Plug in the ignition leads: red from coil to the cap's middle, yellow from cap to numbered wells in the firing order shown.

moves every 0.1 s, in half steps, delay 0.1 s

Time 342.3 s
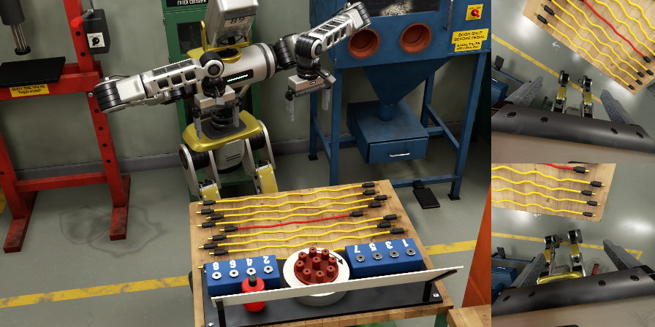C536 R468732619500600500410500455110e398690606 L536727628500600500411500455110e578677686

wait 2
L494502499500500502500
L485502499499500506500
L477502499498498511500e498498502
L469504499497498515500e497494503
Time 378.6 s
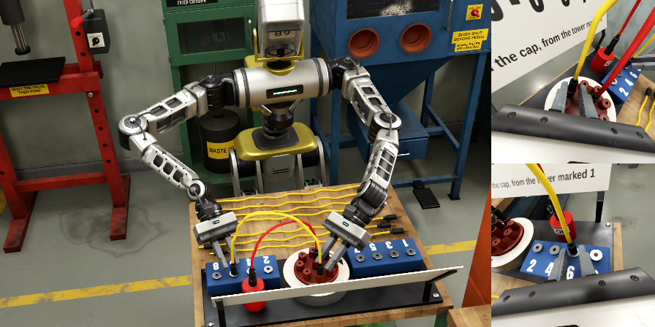C536 R475771519535557426410499457021e407721609 L534763507438557447435500576021e591728605

R473486572517484529500 L570492566512508471500
R477492563523478540500 L567496563517512459500
R485496551527474547503 L559502554522514452503
R489500543529472549500 L554504549523514450500
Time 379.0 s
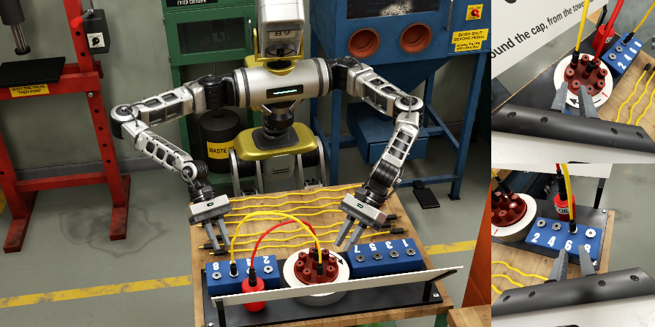C536 R469767533529571436416488448021e401716616 L548761520448572455439506579021e607718610

R493500541532472550500 L555504551521514448500
R496500536530472551500 L555506553521514448500
R496500530529472549500 L555508553523514450500e484458500
R499502525529472549500 L555510553523514450500e481462498
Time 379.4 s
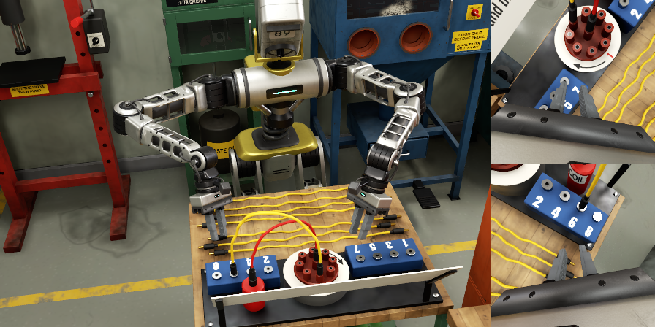C536 R468767542510590458437473427024e406710610 L560762531476593472452513587024e606708611

R501502522528474549500 L553510554523514448500e482470500
R504504520528474549500 L553512552521514448500e479476497
R505508515528474551500 L552514550522514450500e478482495
R507510511528472549500 L550518548523514450500e474488492
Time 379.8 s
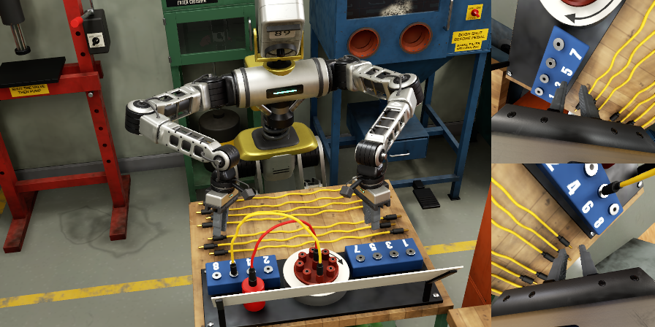C536 R468768547482596477464472411024e419704599 L572765543511599489467514593024e602701611

R508512508528472549500 L547520547523514450500
R510516506528474549500 L542522542522514450500
R511518502527474547500 L539526536520514450500
R510526500524476542500 L534534533518512455500
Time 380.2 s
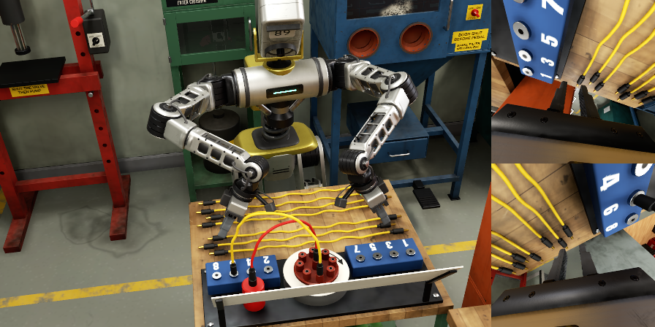C536 R469770549450586490493484402024e437703589 L582769553547588502481508598024e597700608

R508534498520480534500e573520479 L527540529516510463500
R506536499511488522500 L517540519509506477500e477522489
R506530499504496509500 L508534510504502491500
R502520500 L503520503502500498500
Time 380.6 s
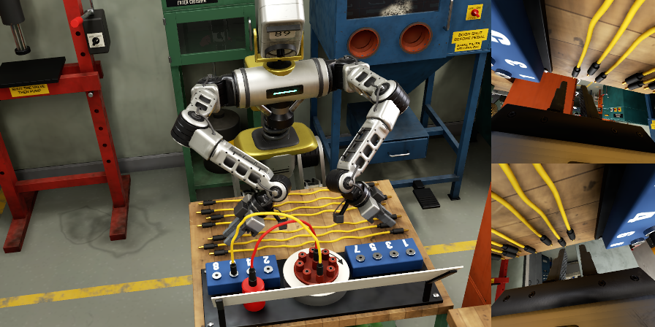C536 R471777549430572493509499400024e452707584 L588777559569572507490500599024e591705606

R500510498500500500500 L500510500
R500504498 L500504500
hold
L500500500
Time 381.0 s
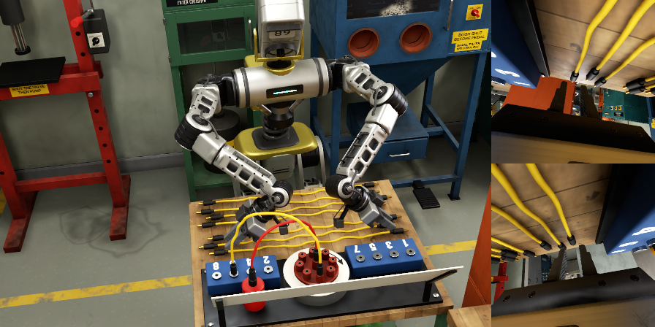C536 R471780548430571493510500400024e454709584 L589780560570571507490500600024e590707605

hold
R496502501 L502502500
R481518498 L519518502
R464536496500498500500 L536536504
R470538496 L531540503e525532503
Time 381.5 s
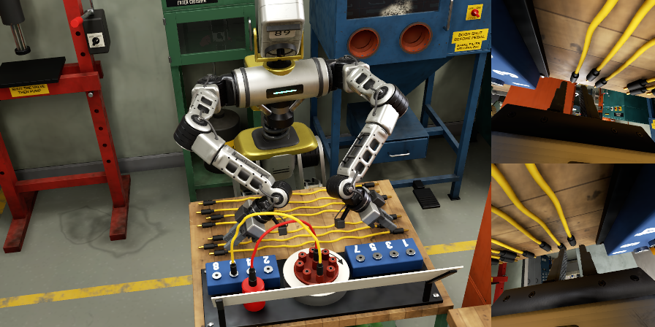C536 R470781548430571493510500400024e453710584 L590781560570571507490500599024e591707605

R484530500 L516530500e516534500
R494518499 L506518501e504516499
R498510500 L502508500e498504498
Le498502498
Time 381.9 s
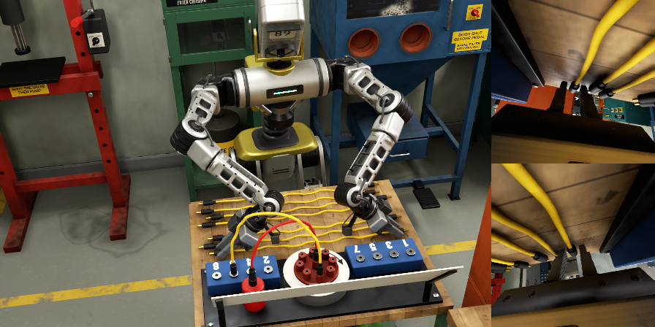C536 R465788548430571493511500401024e450713584 L595788560570571507490500599024e595713606

L498502500
hold
R500502500500500500476 L498502500500500500476
hold
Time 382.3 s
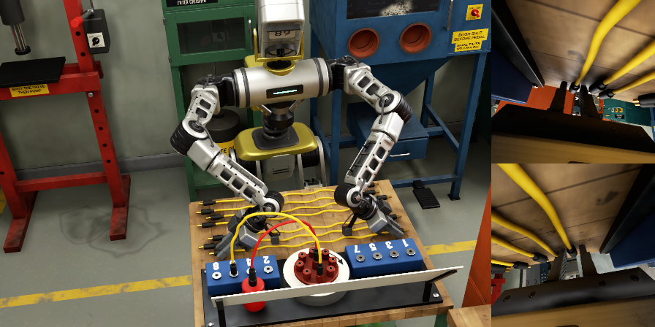C536 R465788548430571492511500401024e451713584 L595788560570571507490500599024e594713605

hold
hold
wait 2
R502498500 L500498500
R502492500497502497500 L500492500498500502500
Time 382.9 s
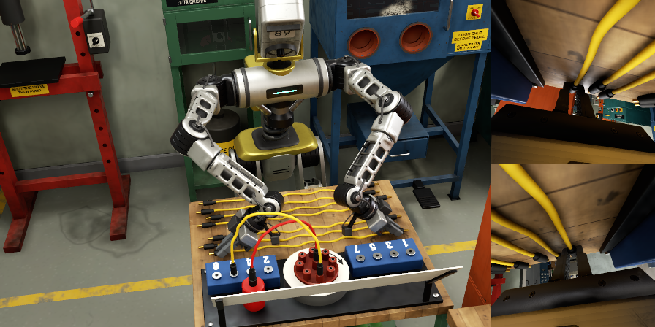C536 R465788548429570493510500401014e451713584 L595788560571571507490500599014e594713605

R500478500488512491500 L500478500490492510500
R502466502480524482500 L498466500484484520500
R507464496471532474500 L498466498478480528500
R512468491464538469500 L499472494473476533500
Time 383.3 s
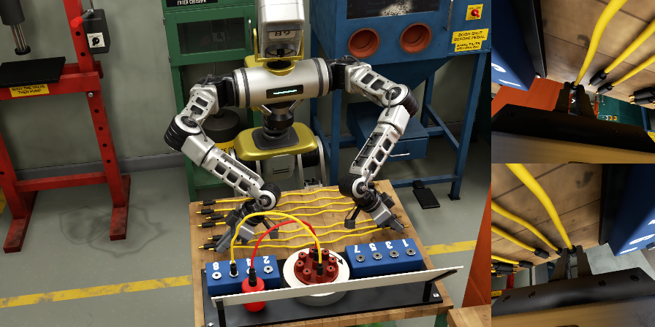C536 R466783548436576492498488401014e446710585 L594783560562578506482507598014e599709607

R523466485462540468500 L498472490471474535500
R534462480464540469500e480478511 L496470484471474535500
R548458475464540469500e495480505 L496470480471474533500
R559458470464538469500e504486501 L495470479471474533500
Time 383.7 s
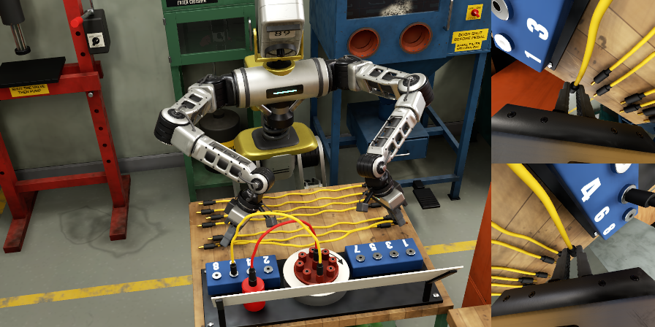C536 R472775544453587486463466413014e439706588 L594777558539592496460521589014e611705614

R571458470464538469500e516484498 L493468477473476533500
R581460469467536471500 L493470477475478532500
R589462470467534473500 L492472475474478530500
R596464470467534473500 L490474476474478530500e529498526
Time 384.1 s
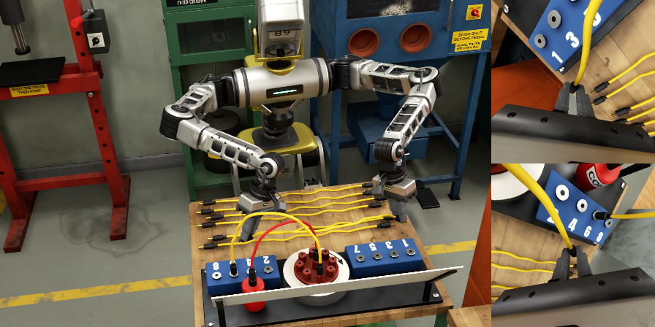C536 R488766537468591474433459438014e443703587 L592770553518597482438525575014e620703621

R600468471469534472500 L491476477476478528500
R604472472469532472500 L491480477476480528500
R605478474470532474500e573494496 L489484478476480528500
R605482474470532474500 L491486477476478528500
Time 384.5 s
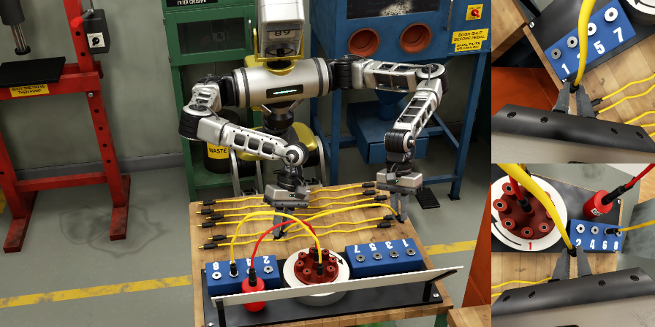C536 R510759531478589460413464468014e456702585 L590765547501594465422523558014e626704627

R603486473467534473500 L488490474476478530500
R597492468467534473500 L487494468474478530500
R584496454467536471500 L482498457474478530500
R565500444465536471500 L480502447474478530500
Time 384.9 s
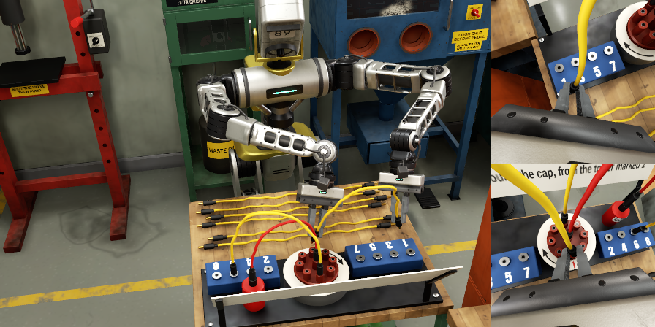C536 R533756525483581444402479499014e475703585 L588763541489584447409513540014e631708631

R535508439470530474500 L479508441475480526500e490520484
R511514440475524481500 L481512445480484521500
R496514454485516487500 L486514458489490513500
R493512469493506495500 L491510471495496505500
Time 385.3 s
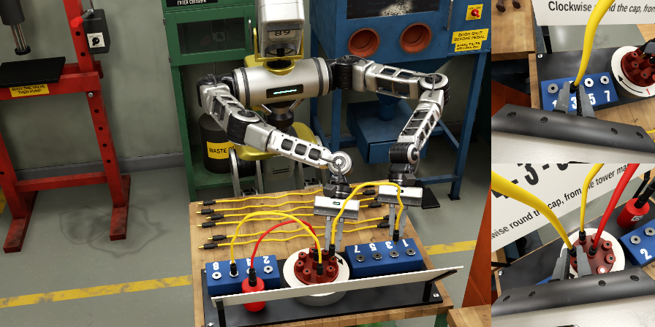C536 R539758512483572433403498523014e488710587 L583765529483572433403501526014e629712628

R492506483 L496504484
R496502493 L499502494500500500500
R498500498500500500500 L500502498
R500500500
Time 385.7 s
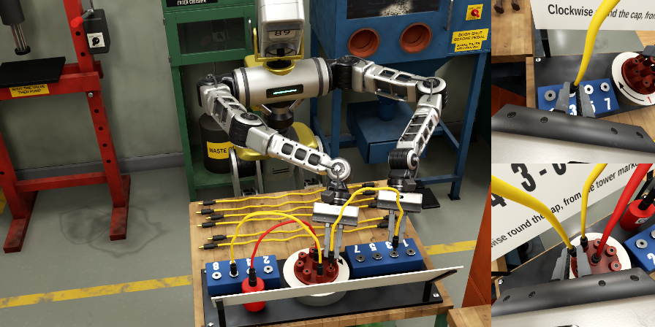C536 R538760509482571431403500525014e489713588 L583766526482571432403500525014e627714626

hold
hold
R500506500 L500504502
R500510500 L500510502
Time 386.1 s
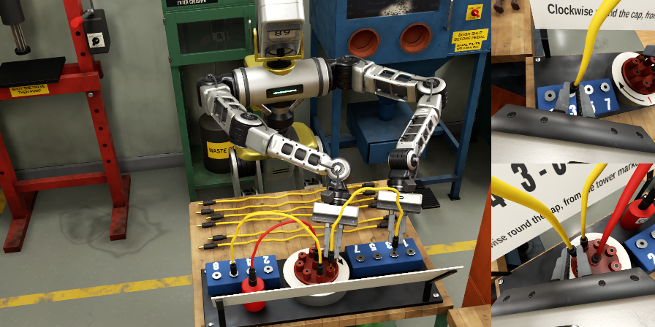C536 R538760509482571431403500525014e489713588 L582766526482571432403500525014e627714625

R500512500 L500514500
R500514500 L500514500
R500514500 L500514500
R500512500 L500514500
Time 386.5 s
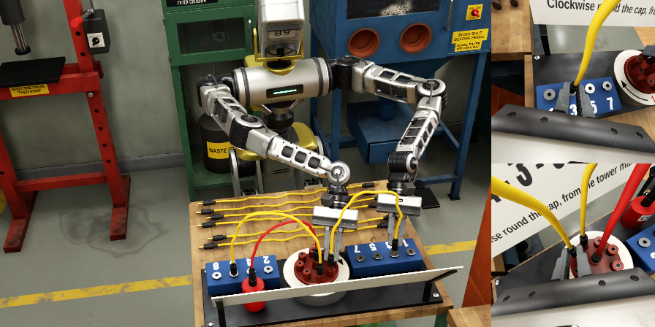C536 R538762509482571431403500525014e489714588 L582769526482571432403500525014e627716625

hold
R500510500502502500500
hold
R500510500502500500500
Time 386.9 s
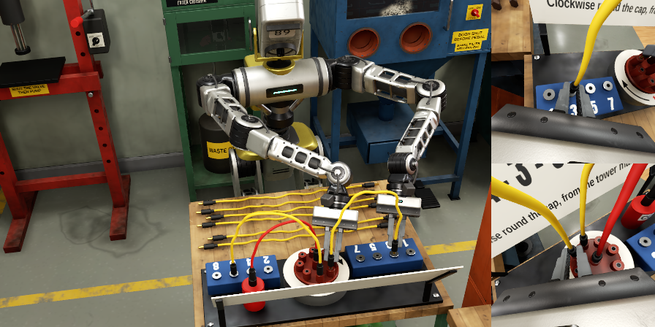C536 R538763509482570431403500525014e490715588 L582770526482570431403500525014e627716625

hold
hold
R500524500504500499500 L500524502504500499500
R500540500506500499500e507512503 L500540502506500499500
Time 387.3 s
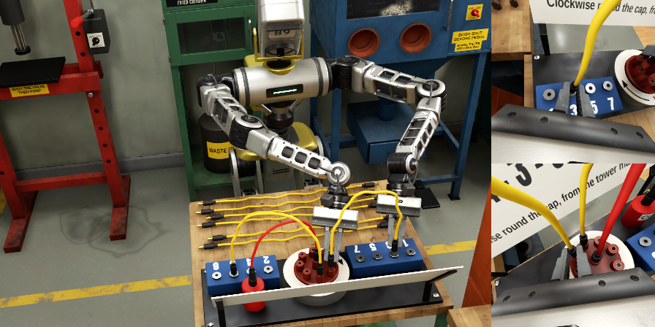C536 R538763509482570431403500525014e490715588 L582770526482570431403500525014e627716625

R500562500510500498500 L500560500510500498500e489516488
R500576500514500499500 L500576502512500497500e484518485
R502580500 L500574502514500497500
R502566502514500499500 L502564502
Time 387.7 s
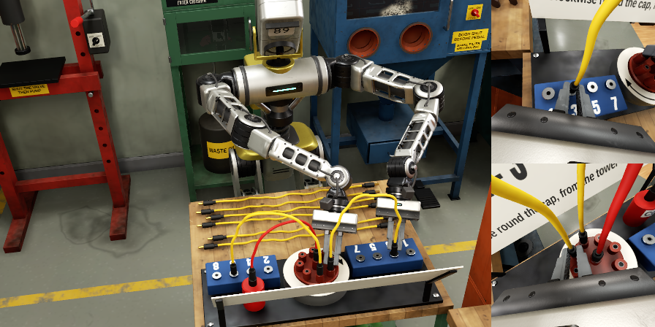C536 R538766509482570430403501525014e491716588 L582772526482569430403500525014e626718624

R502532502510500500500 L502532502512500497500
R502500500506500501500 L502498502506500499500
R500492500 L500490502504500499500
R500490500
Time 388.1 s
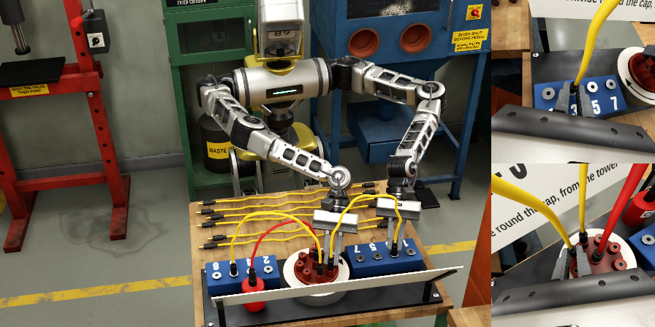C536 R538766509482571432403499525014e491715588 L582772526482571431403500525014e626717625

hold
R500490502498500498500
L500490502
hold
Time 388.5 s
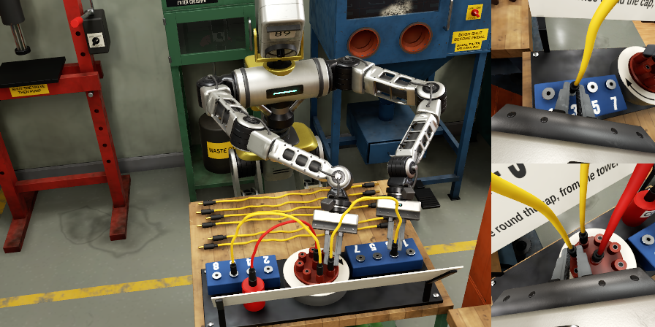C536 R538766509482571432403500525014e490715588 L582772526482571432403500525014e626717625

hold
R500490502498500500510 L500490502498500500510
R500490502498500500507 L500490502498500500507
hold
hold
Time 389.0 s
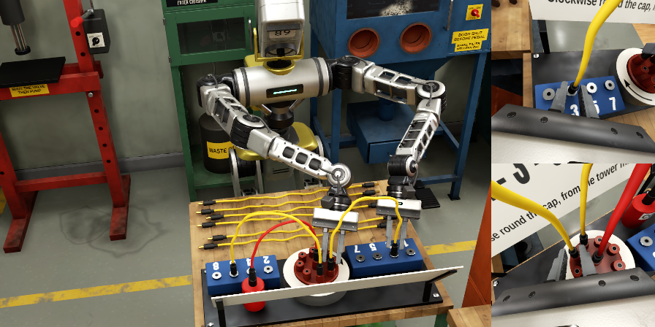C536 R538763509482571431403500525024e490714588 L582771526482571431403500525021e626717625

R500506502 L502502502
R502502508 L502498508
R503496522 L505494521
R508490545 L510490545
